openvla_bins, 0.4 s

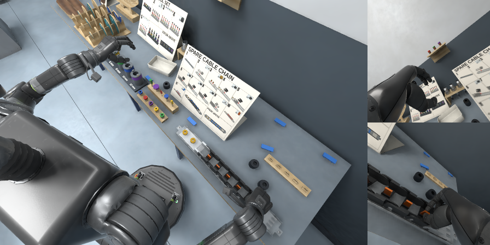R 277 312 698, 6 45 89, 77 -59 24, 0, tips 15 37 123, 16 57 125, 7 44 71, -9 40 62, -21 39 57. L -232 -295 713, 53 -12 84, -47 78 41, 41, tips 15 -19 124, 24 -75 125, 6 -74 125, -10 -40 66, -22 -39 59. Base. Camera 817, -3 -46 -88

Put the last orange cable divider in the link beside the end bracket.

124 113 112 128 128 128 0 128 132 128 128 125 127 127 127 131 128 129 130 127 128 129 128 128 128 128 128 128 109 128 128 128 128 128 128 128 128 128 128 128 128 128 128 128 128 128 128
